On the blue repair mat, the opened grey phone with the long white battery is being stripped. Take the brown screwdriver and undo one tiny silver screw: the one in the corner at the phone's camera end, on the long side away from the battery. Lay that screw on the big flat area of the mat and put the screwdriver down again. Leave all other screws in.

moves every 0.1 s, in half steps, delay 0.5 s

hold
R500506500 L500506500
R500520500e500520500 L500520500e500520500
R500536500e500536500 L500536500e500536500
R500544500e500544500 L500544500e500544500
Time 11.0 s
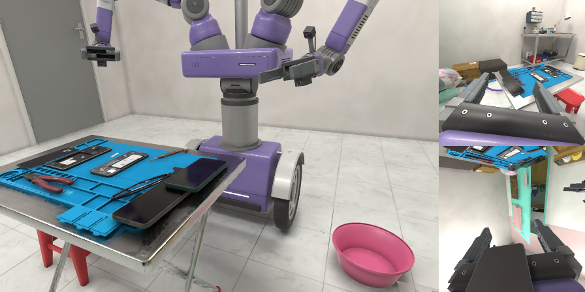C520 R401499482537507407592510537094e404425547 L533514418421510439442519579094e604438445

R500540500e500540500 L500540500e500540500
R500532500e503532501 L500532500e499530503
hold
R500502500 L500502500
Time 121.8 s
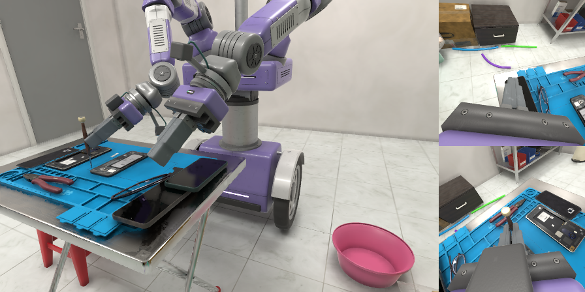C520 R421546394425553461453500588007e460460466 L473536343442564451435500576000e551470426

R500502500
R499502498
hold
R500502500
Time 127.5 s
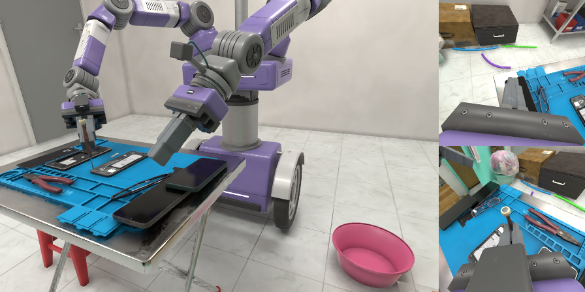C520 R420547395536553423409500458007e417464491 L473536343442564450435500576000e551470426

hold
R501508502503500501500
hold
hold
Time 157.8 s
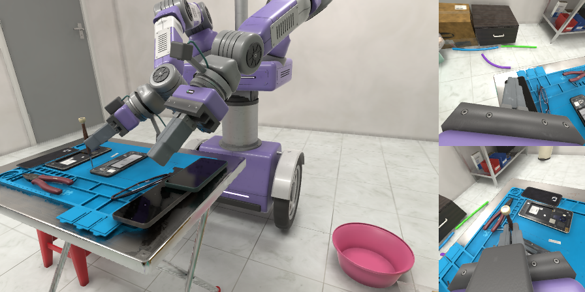C520 R422546394417554486484500599007e467473464 L473536343442564451435500576000e552470426

hold
hold
R501506502
R501508502
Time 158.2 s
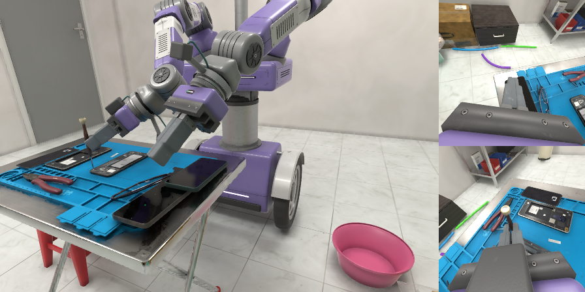C520 R422547394417554486483500599007e467473464 L473536343442564451435500576000e552470426

R503508501502496499500
R501508502502490499500
R501510502501484497500
R501508502501480497500
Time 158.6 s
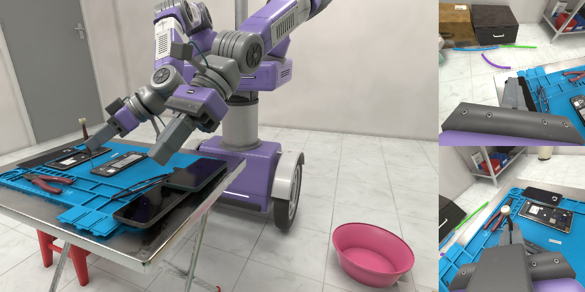C520 R422547394417553486483500599007e468474464 L473536343442564450435500576000e552470426

R501508502501476497500
R501508502501472497500
R500508504502470496500
R500508504502470496500
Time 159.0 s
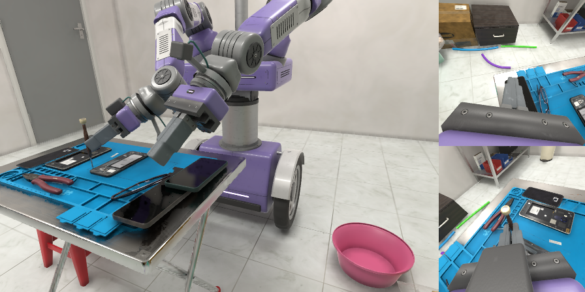C520 R422547394417553483480500598007e467472464 L473536343441564450435500576000e552470426

R500508504503472498500
R500508504502472499500
R499508503502470499500
R499508503503470498500
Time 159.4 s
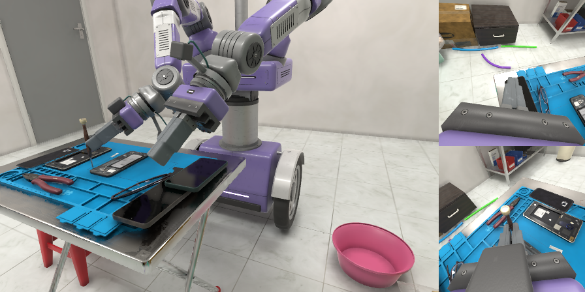C520 R422547394421552468463500593007e465463465 L473536343441564450435500576000e552470426

R499506503503472498500
R499506503502472496500
R499506503502470496500
R499504503502470499500
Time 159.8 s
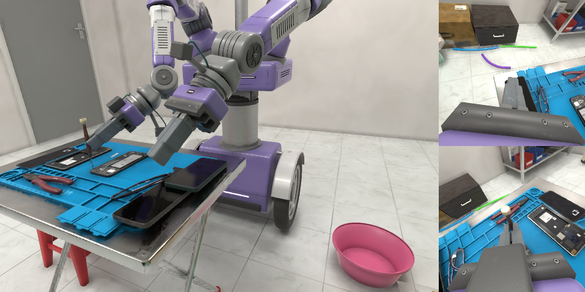C520 R422547394429552452444500583007e463455466 L473536343441564451436500576000e552470426

R499504503502470499500
R499504503502470499500
R499504503502470499500
R498504501502472499500
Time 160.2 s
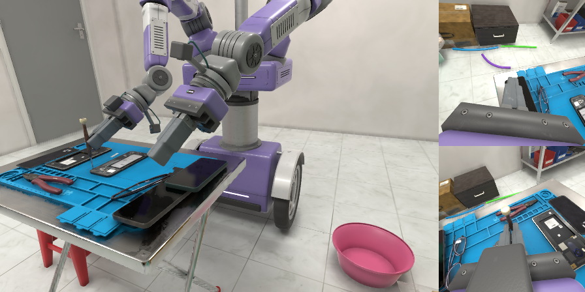C520 R422547395442553438428500569007e458451468 L473536343441564451436500576000e552470426

R498502501502472499500
R500502500502470499500
R500502500500472500500
R498500501500476500500
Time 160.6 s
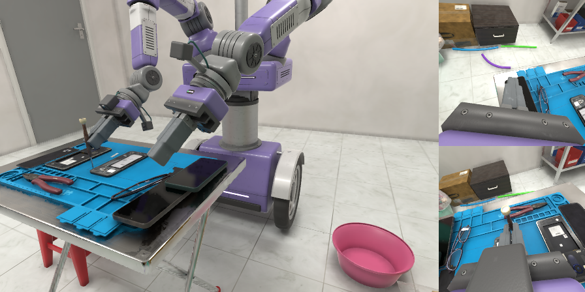C520 R421547395457553427414500551007e449449472 L473536343441564451436500576000e552470426

R497500499501482502500
R497498499501488502500
R500496500
R502492499
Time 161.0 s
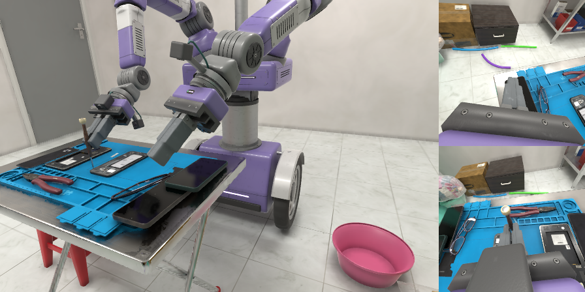C520 R421547395474554420405501532007e439449476 L473536343441564451436500576000e552470426

R502492499
R500492500
hold
R500496500
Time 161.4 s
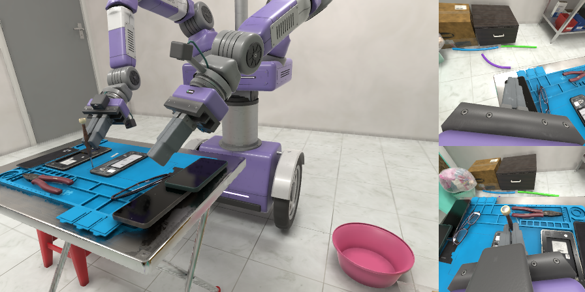C520 R421547395485554417402500518007e433450480 L473536343441564451436500576000e552470426

hold
hold
hold
R500500500499506498500
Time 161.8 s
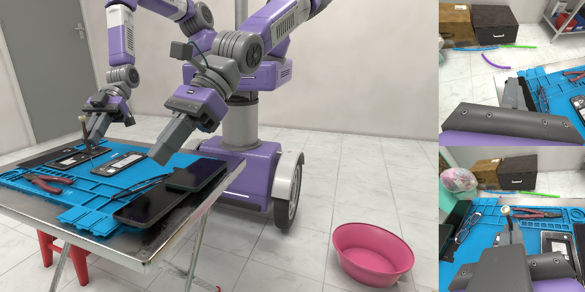C520 R421545395485554417402500518007e433449481 L473536343442564451435500576000e552470426

R502500499500516500500
R502500499500528500500
R501500497500540500500
R500502500501552502500
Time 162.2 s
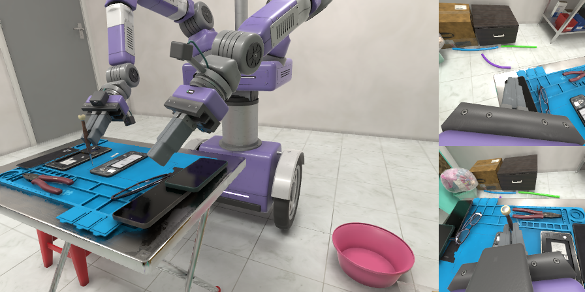C520 R421545395485554417402500518007e433448481 L473536343442564451435500576000e552470426

R500502500501560502500
R502500499500564500500e591518465
R503502498500564500500e557532475
R502504499500564500500e534548480
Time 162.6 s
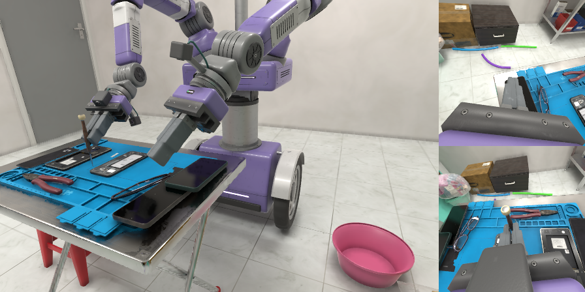C520 R421545395473554420405501532007e438447478 L473536343442564451435500576000e552470426

R500504500500566500500
R503506501502562499500
R504506500502552499500
R501506502500540500500
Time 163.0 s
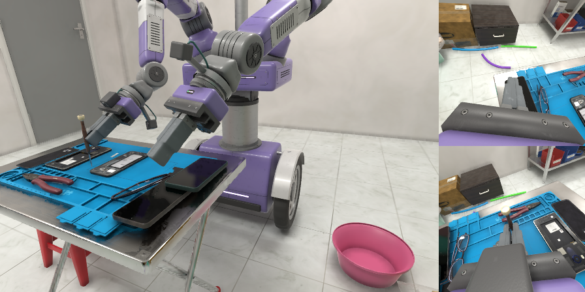C520 R421545394441553439428501570007e457449469 L473536343442564450435500576000e551470426

R498502501500526500500
R500500500500514500500
hold
hold
